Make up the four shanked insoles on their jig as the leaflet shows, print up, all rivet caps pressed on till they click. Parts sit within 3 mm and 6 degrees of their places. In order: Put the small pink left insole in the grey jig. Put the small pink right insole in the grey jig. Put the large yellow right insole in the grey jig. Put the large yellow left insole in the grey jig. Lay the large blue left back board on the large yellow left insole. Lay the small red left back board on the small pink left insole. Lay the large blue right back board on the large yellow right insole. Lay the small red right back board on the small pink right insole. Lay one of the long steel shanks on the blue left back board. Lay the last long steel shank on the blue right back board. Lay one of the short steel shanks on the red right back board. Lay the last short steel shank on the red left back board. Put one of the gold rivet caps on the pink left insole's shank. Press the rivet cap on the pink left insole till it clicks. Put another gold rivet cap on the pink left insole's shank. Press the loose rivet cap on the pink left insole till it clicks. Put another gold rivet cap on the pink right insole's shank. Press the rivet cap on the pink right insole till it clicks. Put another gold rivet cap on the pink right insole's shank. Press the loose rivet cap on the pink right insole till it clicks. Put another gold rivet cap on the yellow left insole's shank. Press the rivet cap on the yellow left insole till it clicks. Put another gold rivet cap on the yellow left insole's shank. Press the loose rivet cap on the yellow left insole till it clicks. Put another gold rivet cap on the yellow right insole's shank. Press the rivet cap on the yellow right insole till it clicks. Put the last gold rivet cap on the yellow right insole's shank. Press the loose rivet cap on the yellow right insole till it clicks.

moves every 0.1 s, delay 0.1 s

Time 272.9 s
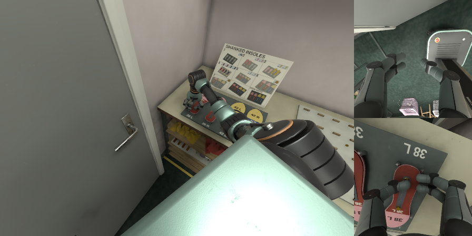C552 R524662395500600500404500527010t500487627i512514630m488514631e557611324 L416686221491599491586512549030t500524645i512477647m488477647e462619159 E464552

R499499499t500497503
R499495499t500496504
R500492499t500497504
R501490499
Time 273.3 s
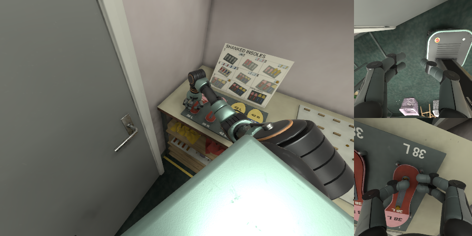C552 R524661394500600500404500527013t500484630i512514630m488514631e557611323 L416686220492599490586512549030t500524645i512477647m488477647e462619158 E464552

R501488499t500501500
R500491499t500502498
hold
hold
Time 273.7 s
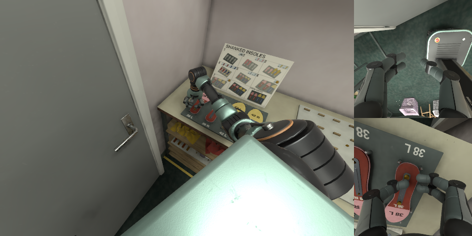C552 R524658395500600500404500527012t500485630i512514630m488514631e558610324 L416686220491599490586512549030t500524645i512477647m488477647e462619158 E464552

hold
R500498499
R501498500500501500500t500496500i500503500m500504500
R504499502500503500500
R508500505501507500500t500497500i500503500m500503500
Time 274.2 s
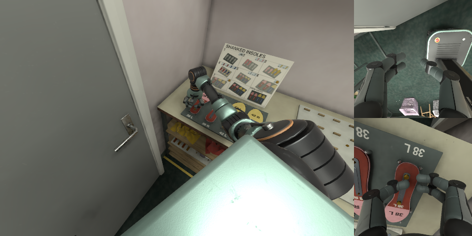C552 R524657395500600500404500528015t500483629i512515630m488516631e558610324 L416686220491599490586512549030t500524645i512477647m488477647e462619158 E464552

R511500508501512500500
R514500510500515500500
R515500511500516500500
R514501511500514500500
